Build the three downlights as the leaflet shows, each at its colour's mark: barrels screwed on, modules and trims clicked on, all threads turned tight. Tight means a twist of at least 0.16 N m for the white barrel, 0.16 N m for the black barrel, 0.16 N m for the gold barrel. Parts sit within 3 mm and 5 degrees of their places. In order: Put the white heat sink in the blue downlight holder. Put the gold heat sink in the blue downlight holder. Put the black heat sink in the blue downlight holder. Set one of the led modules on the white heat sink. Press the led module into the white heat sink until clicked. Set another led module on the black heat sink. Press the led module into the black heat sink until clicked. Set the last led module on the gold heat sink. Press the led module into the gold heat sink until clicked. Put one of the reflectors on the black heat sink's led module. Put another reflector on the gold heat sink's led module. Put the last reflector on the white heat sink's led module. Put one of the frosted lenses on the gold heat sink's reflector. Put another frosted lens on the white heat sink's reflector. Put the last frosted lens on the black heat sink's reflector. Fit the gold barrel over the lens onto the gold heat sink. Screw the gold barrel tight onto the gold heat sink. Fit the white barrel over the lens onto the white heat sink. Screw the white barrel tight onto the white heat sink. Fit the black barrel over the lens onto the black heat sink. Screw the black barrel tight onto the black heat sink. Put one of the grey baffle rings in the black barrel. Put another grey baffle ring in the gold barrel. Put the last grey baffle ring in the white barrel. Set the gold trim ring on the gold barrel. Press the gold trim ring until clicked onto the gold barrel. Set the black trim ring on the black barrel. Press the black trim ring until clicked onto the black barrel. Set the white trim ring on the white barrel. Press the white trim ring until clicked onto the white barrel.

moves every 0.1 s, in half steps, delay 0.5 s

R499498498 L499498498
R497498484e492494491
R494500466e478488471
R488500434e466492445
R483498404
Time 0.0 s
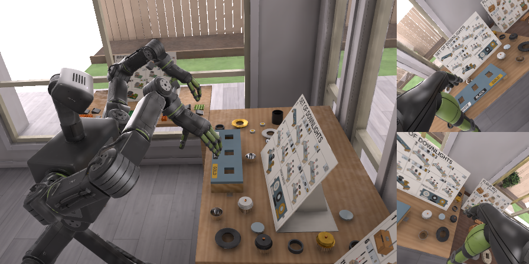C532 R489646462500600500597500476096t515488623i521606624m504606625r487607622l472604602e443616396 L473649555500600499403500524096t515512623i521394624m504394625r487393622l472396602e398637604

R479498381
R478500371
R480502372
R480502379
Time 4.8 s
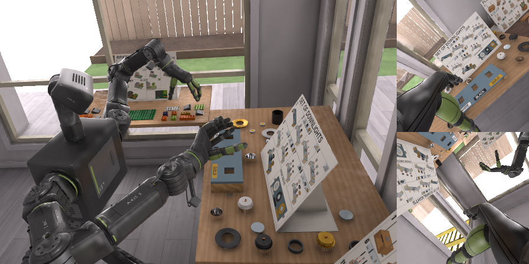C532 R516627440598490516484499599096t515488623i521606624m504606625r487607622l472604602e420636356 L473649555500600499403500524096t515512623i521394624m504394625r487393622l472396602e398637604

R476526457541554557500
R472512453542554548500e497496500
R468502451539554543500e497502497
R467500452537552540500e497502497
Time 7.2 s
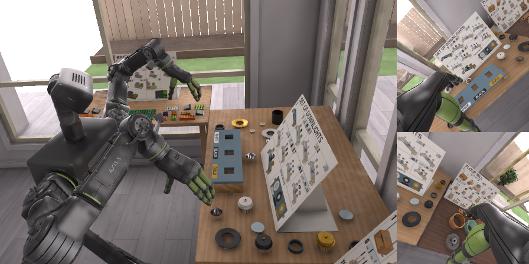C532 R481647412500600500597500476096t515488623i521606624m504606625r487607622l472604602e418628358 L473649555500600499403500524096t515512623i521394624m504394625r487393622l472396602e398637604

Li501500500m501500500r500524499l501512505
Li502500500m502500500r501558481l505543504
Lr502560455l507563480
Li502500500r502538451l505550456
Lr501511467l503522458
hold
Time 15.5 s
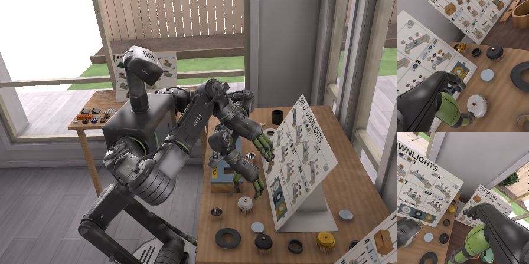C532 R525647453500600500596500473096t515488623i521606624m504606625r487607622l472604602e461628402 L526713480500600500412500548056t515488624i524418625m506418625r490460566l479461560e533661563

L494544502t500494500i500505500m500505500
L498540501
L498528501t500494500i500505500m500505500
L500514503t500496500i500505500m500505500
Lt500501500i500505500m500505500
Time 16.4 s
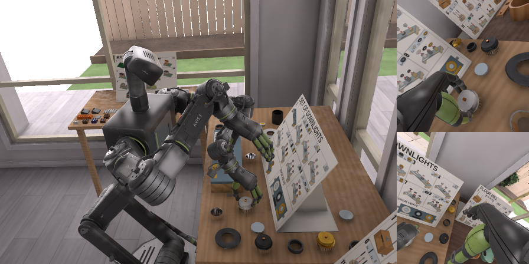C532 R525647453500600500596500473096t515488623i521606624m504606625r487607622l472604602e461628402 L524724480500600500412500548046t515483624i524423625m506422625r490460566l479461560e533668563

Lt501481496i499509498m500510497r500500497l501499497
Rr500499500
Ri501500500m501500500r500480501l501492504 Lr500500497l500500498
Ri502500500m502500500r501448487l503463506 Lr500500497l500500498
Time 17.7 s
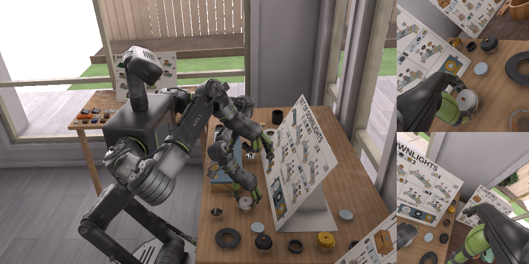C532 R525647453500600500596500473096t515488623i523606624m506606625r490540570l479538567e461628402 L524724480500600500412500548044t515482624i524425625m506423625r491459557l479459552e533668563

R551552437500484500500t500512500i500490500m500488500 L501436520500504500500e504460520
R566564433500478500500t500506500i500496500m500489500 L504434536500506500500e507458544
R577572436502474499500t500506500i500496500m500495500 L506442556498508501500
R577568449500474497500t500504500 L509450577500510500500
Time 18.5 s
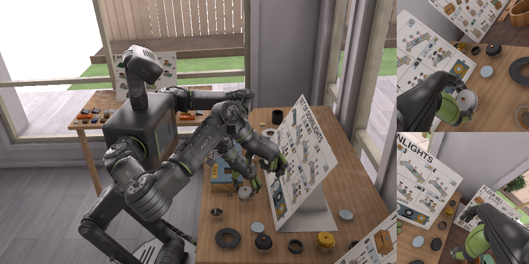C532 R539661438499600500599501487061t515508624i524584626m506584625r490540566l479539559e459640397 L525710485500600501414500551043t515482624i524424625m506423625r490458556l478458551e534659572

R594582508500468500500m500502500 L515492624501520502500e419502652
R592588505499468498500 L510496618500520500500e405504638
R583594507500472497500 L502496612500520500500
R563596506500476497500 L488498611501522502500
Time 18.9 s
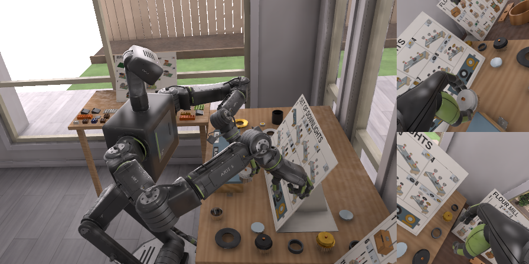C532 R556675431500600500600500507047t515518624i523579625m506580625r490540565l478539559e467646400 L528703506500600500420500560043t515482624i524424625m506423625r490458556l478458551e529655599

R545592506500482497500 L476500613501522502500
R525572502500488497500 L472500617501522502500t502482497m500511497r500499500
R510550502 L469500620501522502500
R503526500 L468502622500520500500e346502548
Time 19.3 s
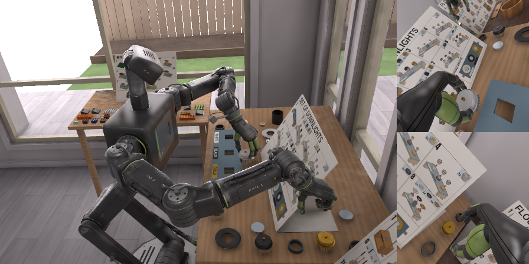C532 R576693432499600500596501529055t515512624i524582625m506582625r490540566l478539560e482656411 L530701532500600500429500571043t515482624i524424625m506423625r490458556l478458551e509656629

L469504620500518500500e356506529
L471504607501516502500e383510511
R497498500 L478506588501512502500
L486512557
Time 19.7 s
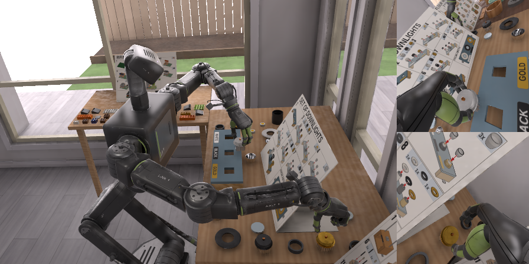C532 R585711432500600500592500540055t515512624i524582625m506582625r490540566l478539560e489665420 L526701556500600500442500581043t515482624i524424625m506423625r490457556l478458551e478657648

L491516532
L495510512
hold
hold
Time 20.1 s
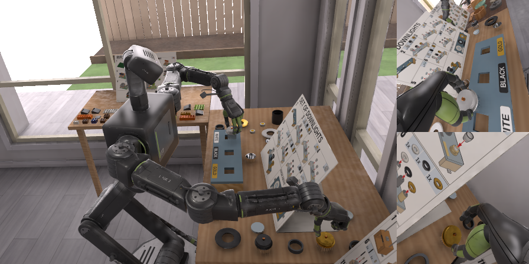C532 R585713433500600500592500540055t515512624i524582625m506582625r490540566l478539560e489666420 L520702581501600499451501587043t515482624i524424625m506423625r490457556l478458551e451658651

hold
hold
hold
R497496500 L496496495
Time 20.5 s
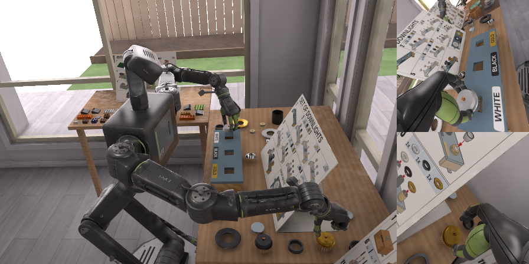C532 R585713433500600500592500540055t515512624i524582625m506582625r490540566l478539560e489666420 L519705587500600500453500588043t515482624i524424625m506423625r490457556l478458551e447658651

hold
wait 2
L499498498
L499502498
L497506500
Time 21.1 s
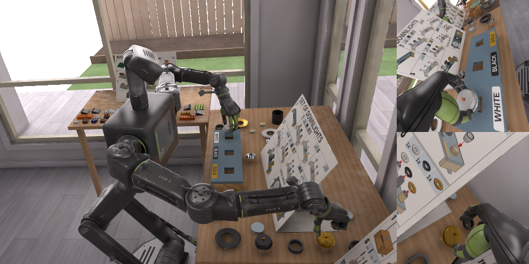C532 R585713433500600500592500540055t515512624i524582625m506582625r490540566l478539560e489666420 L519705587500600500453500588043t515482624i524424625m506423625r490457556l478458551e447658651

L496506498
L496508498
L499508498
L499508498
L499508498
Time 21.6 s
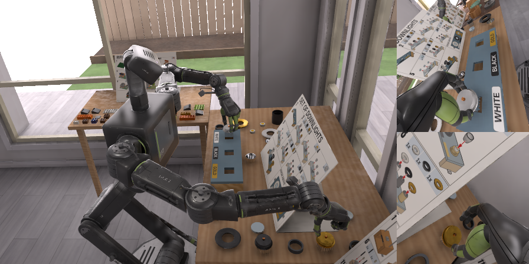C532 R585713433500600500592500540055t515512624i524582625m506582625r490540566l478539560e489666420 L519706587500600500453500588043t515482624i524424625m506423625r490457556l478458551e447658651

L496508498
L496508498
L499508498
L499508498
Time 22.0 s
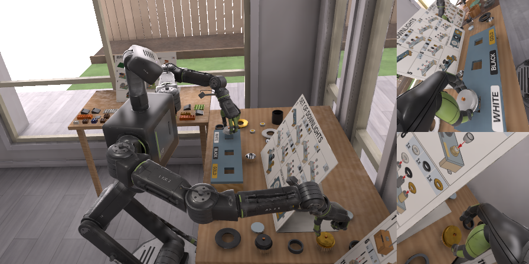C532 R585713433500600500592500540055t515512624i524582625m506582625r490540566l478539560e489666420 L519709587500600500453500588043t515482624i524424625m506423625r490457556l478458551e447658651

L499508498
L499508498
L497508500
L497508500
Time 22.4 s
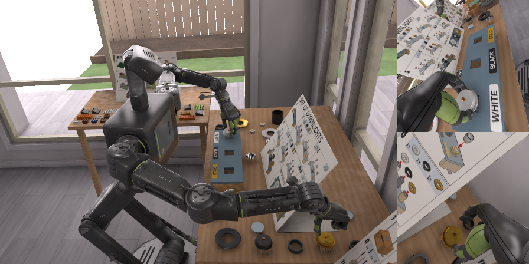C532 R585713433500600500592500540055t515512624i524582625m506582625r490540566l478539560e489666420 L519711587500600500453500588043t515482624i524425625m506423625r490457556l478458551e447657651

L499508498
L497508497
L499506498t500491499i500504500m500505499
L499502498t499500500i500500501m500499500
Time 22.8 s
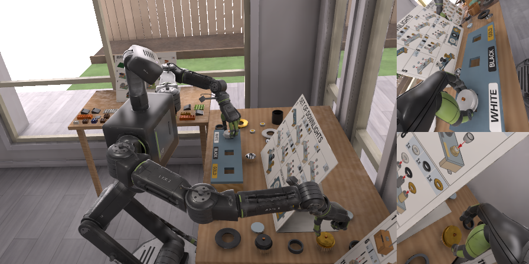C532 R585713433500600500592500540055t515512624i524582625m506582625r490540566l478539560e489666420 L519714587500600500453500588044t516482624i524424625m506423625r490457556l478458551e448657651

Lt500502500i500498500m500497500
Lt500504500i500496500m500495500
Lt500504500i500495499
hold
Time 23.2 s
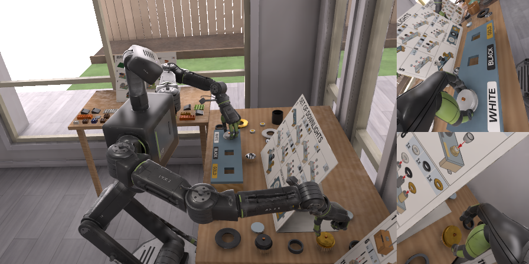C532 R585713433500600500592500540055t515512624i524582625m506582625r490540566l478539560e489666420 L519716587500600500453500588044t516483625i524425625m506423625r490457556l478458551e448657651

Li500499500r500501502l500501501
L496498498r500500504l501503503
Li500500501r500501504l501502505
Lr500502506
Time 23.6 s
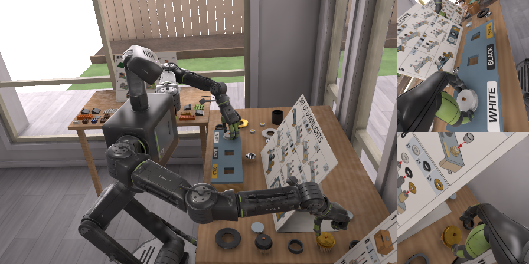C532 R585713433500600500592500540055t515512624i524582625m506582625r490540566l478539560e489666420 L519716587500600500453500588052t516486625i524421625m506419625r490457556l478458551e448657651

Lr500502505l500500502
Lr500501504l500499503
hold
R497504497 Lr500500502l500500503
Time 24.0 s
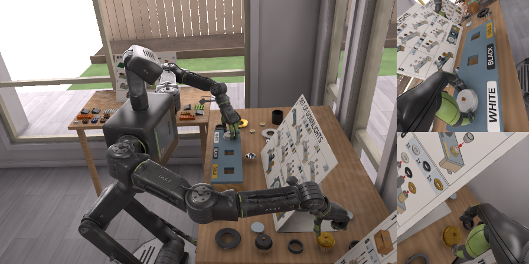C532 R585713433500600500592500540055t515512624i524582625m506582625r490540566l478539560e489666420 L519716587500600500453500588054t516488625i524419625m506418625r490458559l479461554e448657651

R499516496
R499530496
R497538497
R496536498t500506500i500495500m500495500
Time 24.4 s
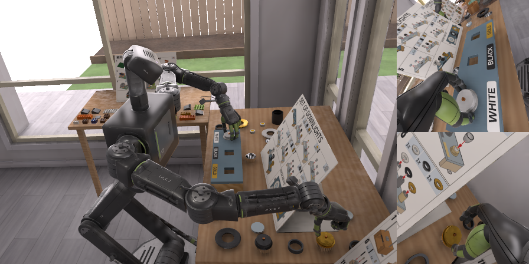C532 R585713433500600500592500540055t515512624i524582625m506582625r490540566l478539560e489666420 L519716587500600500453500588055t516488625i524419626m506418625r490459565l478460557e448657651

R496528498
R499516498i500495500m500495500
Rt500504500i500495500m500495500
Rt500499500i500495500m500501500
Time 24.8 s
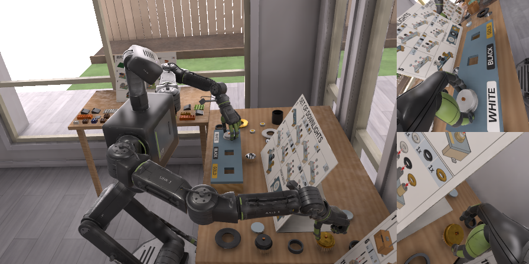C532 R585719432500600500592500540055t515512624i524582625m506582625r490540566l478539560e489669421 L519716587500600500453500588055t516488625i524419626m506418625r490460566l478461559e448657651

Ri500495500m500501500
Rt500506499i500498499m500497499r500500499l501500499
Rt501514498i499495499m500493499r500500497l501500497
R496500498t501520497i499493499m500491498
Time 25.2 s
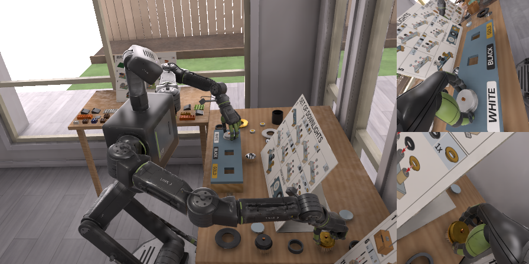C532 R585723432500600500592500540046t515516624i524577625m506577625r490540566l478539560e489671422 L519716587500600500453500588055t516488625i524419626m506418625r490460566l478461559e448657651

R496492498t501518497i499492499r500500497l501500497 L497488500
R496480498t501518497i499491499m500490498r500500497l501500498 L497474500
R492460499t501517497r500500497l500500498e494474484 L501464502t499495500i500505500m500505500
R479442500500502500500r500500497l500500498 L508462509
R457438503500504500500 L525472526500492500500i500506500m500505500
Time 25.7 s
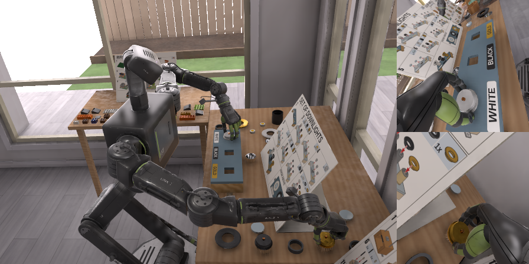C532 R585723432500600500592499540044t515517624i524576625m506577625r490540564l479539558e489671422 L519716587500600500453500588055t516488625i524419626m506418625r490460566l478461559e448657651

R429444506500506500500m500490497r500501497l500501498 L545484546500480500500t500496500i500506500m500505500e511504501
R406460507500510500500 L565498563500466500500t500496500m500505500e518504503
R392472509501512502500 L579506577500454500500t500496500e523500502
R391482515501512502500t502517497r499501498l500501498 L588510583500442500500t500497499i500502499e527496503
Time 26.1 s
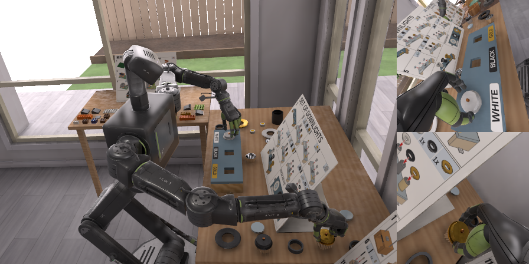C532 R583716432500600500592500539043t515517624i524575626m506577626r490540560l479540555e487667418 L520710588500600500453500588048t515485625i524422626m506422625r490460566l478461559e448657651

R401488523501510502500 L590514586502436499500t501492499i499504499m500504499r500500498l501500499e531496502
R408492537501510502500 L590518586502434499500t500499500i500499500m501500500r499500500l501500501e537496500
R405492558501512502500r500502499l500501499 L589522587502436499500i500498500m500499500e545498500
R408490580500512500500 L583528581502442499500r500500501l500500501
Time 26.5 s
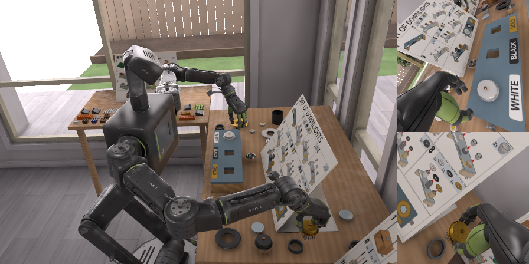C532 R565707434500600500594500533043t515517624i524575626m506577626r491541558l479540553e471662402 L533709601500600500433500575038t515480625i524428626m506428625r490460566l478461559e451658651

R419490596500512500500 L576532572500452497500
R433492609501510502500 L560536557503466497500
R446490615501510502500 L537536534503482497500
R457490619500508500500 L516528515502494499500
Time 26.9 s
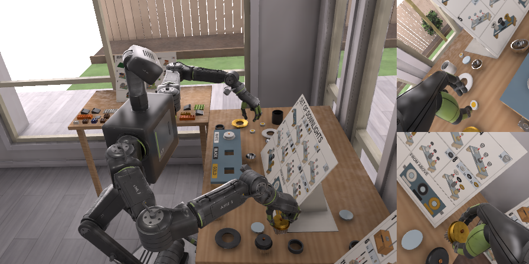C532 R544706442500600500597500525043t515517624i524575626m506577626r490542556l478542551e457660394 L553714619499600500407499536033t515477624i524429625m506429625r490460566l479461560e459657651

R464490624500506500500 L504512505
R470492624500506500500
R471492623e602488597
R470492624500502500500e596486608
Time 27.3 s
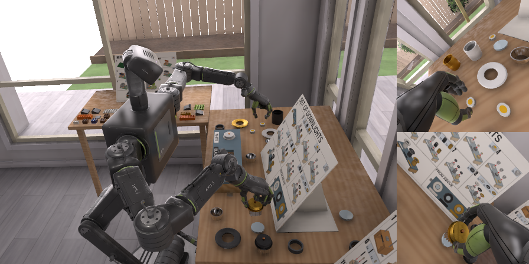C532 R529704465500600500599500517043t515517624i524575626m506577626r490543556l478542551e462660396 L566721632500600500401500512036t515478625i524428625m506428625r490460566l479461560e469657650

R468490622500502500500e586490618
R467492615e572492617
R469498598e552496606
R475506572e535500581
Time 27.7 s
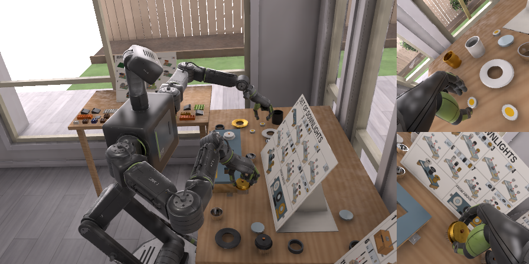C532 R522703491500600500599500513043t515517624i524575626m506577626r490543556l478542551e483659412 L566723632500600500401500511036t515478625i524428625m506428625r490460566l479461560e470657649

R484514540
R493514517
R495506504
hold
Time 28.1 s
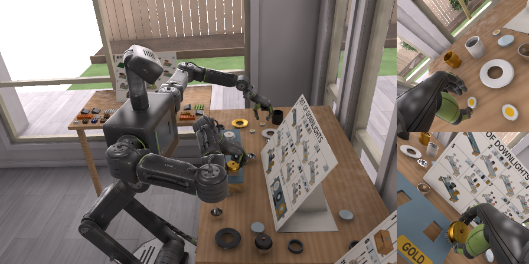C532 R516702516500600500599500512043t515517624i524575626m506577626r490543556l478542551e498658436 L566723633500600500401500511036t515478625i524428625m506428625r490460566l479461560e470657649

hold
hold
R497500503
R497502505
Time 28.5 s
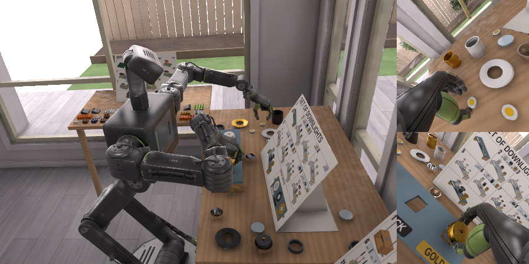C532 R514705522500600500599500512043t515517624i524575626m506577626r490543556l478542551e500659443 L566723632500600500401500511036t515478625i524428625m506428625r490460566l479461560e470657650

R497506503
R497508500
R499508498
R499508498
R499508498
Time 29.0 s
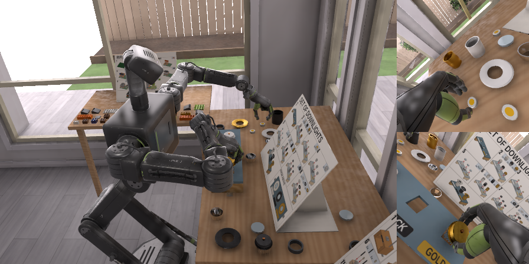C532 R514705523500600500599500512043t515517624i524575626m506577626r490543556l478542551e501659443 L566723632500600500401500511036t515478625i524428625m506428625r490460566l479461560e470657650

R496508498
R499498498
R497496500
hold
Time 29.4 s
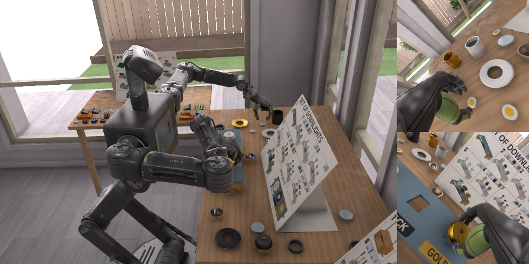C532 R514708523500600500599500512043t515517624i524575626m506576626r490543556l478542551e501661444 L566723632500600500401500511036t515478625i524428625m506428625r490460566l479461560e470657649

hold
hold
hold
R499494498
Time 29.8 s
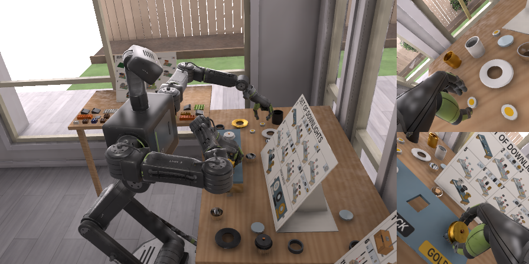C532 R514708523500600500599500512043t515517624i524575626m506576625r490543556l478542551e501661444 L566723632500600500401500511036t515478625i524428625m506428625r490460566l479461560e470657649

R499488498
R499484498
R496484498
R496490498
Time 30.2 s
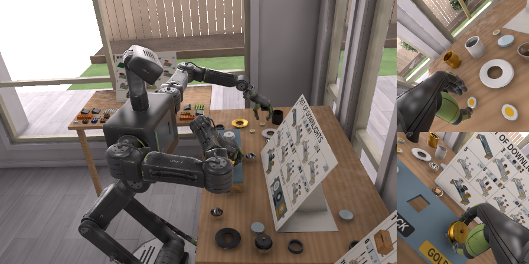C532 R514708523500600500599500512043t515517624i524575626m506576625r490543556l478542551e501661444 L566723632500600500401500511036t515478625i524428625m506428625r490460566l479461560e470657649

hold
hold
R499498498
R500502497500498500500
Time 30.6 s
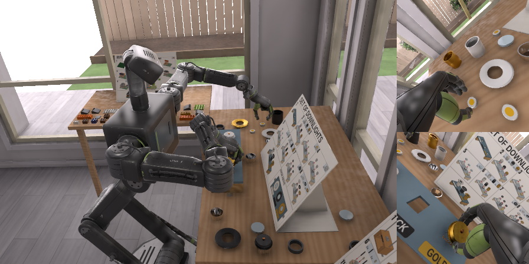C532 R514705523500600500599500512043t515517624i524575626m506576625r490543556l478542551e501660444 L566723632500600500401500511036t515478625i524428625m506428625r490460566l479461560e470657649

R500504497
R499506498500498500500
R497508500
R497508497
R497508497
R499508498
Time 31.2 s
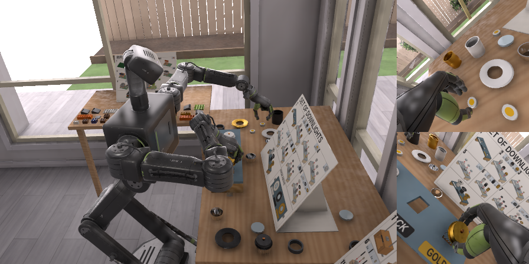C532 R514706523500600500599500513043t515517624i524575626m506576625r490543556l478542551e501660443 L566723632500600500401500511036t515478625i524428625m506428625r490460566l479461560e470657649

R499498498
R497496500
hold
hold
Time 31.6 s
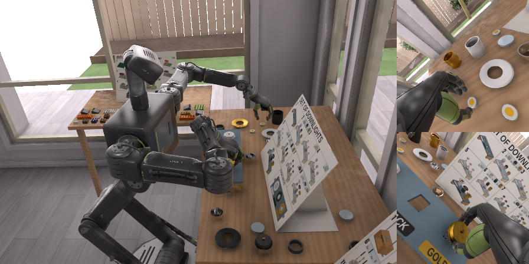C532 R514708523500600500599500514043t515517624i524575626m506576625r490543556l478542551e500661443 L566723632500600500401500511036t515478625i524428625m506428625r490460566l479461560e470657649

hold
hold
R499494498
R497488500
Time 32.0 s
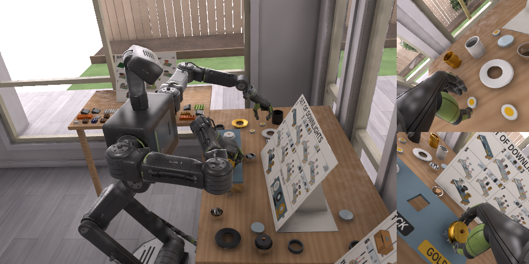C532 R514708523500600500599500514042t515517624i524575626m506575625r490543556l478542551e500661443 L566723632500600500401500511036t515478625i524428625m506428625r490460566l479461560e470657649

R499484498
R497484500
hold
hold
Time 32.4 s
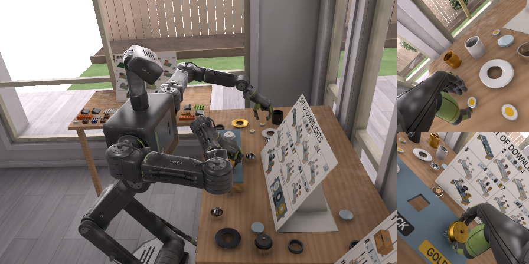C532 R514707523500600500599500514042t515517624i524575626m506575625r490543556l478542551e500661443 L566723632500600500401500511036t515478625i524428625m506428625r490460566l479461560e470657649

R499496498
hold
hold
R497500497502498499500
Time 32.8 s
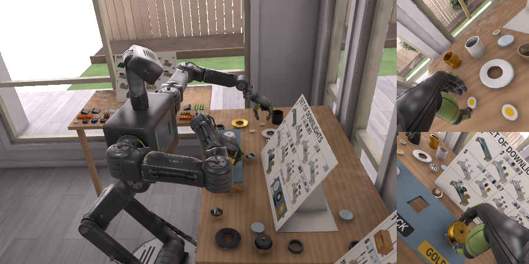C532 R514705523500600500599500514042t515517624i524575626m506575625r490543556l478542551e501660443 L566723632500600500401500511036t515478625i524428625m506428625r490460566l479461560e470657649

R496504495502496499500
R496506495500496500500
R497508497
R497508500
R497508500
R497506500
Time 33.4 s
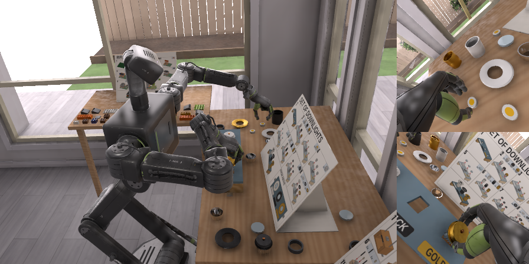C532 R514706523500600501599500515042t515517624i524575626m506575625r490543556l478542551e500660442 L566723632500600500401500511036t515478625i524428625m506428625r490460566l479461560e470657649

R497508497
R499512498
R497496500
hold
